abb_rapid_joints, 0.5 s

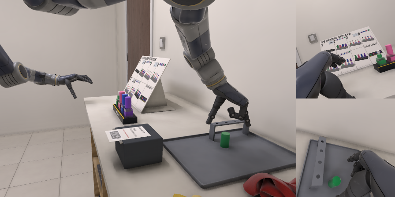R joints 93 86 -116 93 43 -56 99, 388 -572 929, 10 5 -99, 29 -96 -2, 72, tips 15 -12 123, 16 106 124, 6 43 74, -10 40 66, -22 39 59. L joints 16 43 25 35 65 -90 -84, 604 198 929, 16 -73 -66, -57 48 -66, 96, tips 15 12 123, 21 -106 124, 4 -106 125, -13 -107 122, -28 -104 102. Torso joints 654. Base. Camera -263 -584 1149, 89 39 -24, 41 -91 1
T_ROB_R: MoveAbsJ [92.6,86.5,-116.0,93.0,43.5,-56.0,98.6], vmax, fine, tool0;
T_ROB_R: g_MoveTo 72.1;
T_ROB_R: Set_thumb [15.3,-12.3,123.0];
T_ROB_R: Set_index [15.6,106.3,123.5];
T_ROB_R: Set_middle [6.4,43.3,74.3];
T_ROB_R: Set_ring [-9.7,40.1,66.2];
T_ROB_R: Set_little [-21.5,39.3,59.4];
T_ROB_L: MoveAbsJ [16.3,43.0,25.0,34.7,64.9,-90.4,-84.3], vmax, fine, tool0;
T_ROB_L: g_MoveTo 96.0;
T_ROB_L: Set_thumb [15.1,12.0,123.1];
T_ROB_L: Set_index [21.1,-105.7,124.2];
T_ROB_L: Set_middle [4.0,-106.2,125.3];
T_ROB_L: Set_ring [-12.5,-106.9,121.5];
T_ROB_L: Set_little [-28.1,-104.4,102.2];
Set_torso [654.2];
Set_base [0.0,0.0,0.0];

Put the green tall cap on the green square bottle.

T_ROB_R: MoveAbsJ [85.8,86.4,-115.8,90.6,45.3,-66.2,102.0], vmax, fine, tool0;
T_ROB_R: g_MoveTo 71.7;
T_ROB_R: Set_thumb [14.9,-12.5,123.1];
T_ROB_R: Set_index [15.6,106.1,123.6];
T_ROB_R: Set_middle [6.4,43.3,74.4];
T_ROB_R: Set_ring [-9.7,40.1,65.6];
T_ROB_R: Set_little [-21.4,39.3,59.2];
T_ROB_L: MoveAbsJ [16.3,43.0,25.0,34.8,64.9,-90.5,-84.3], vmax, fine, tool0;
Set_base [0.0,0.1,0.0];
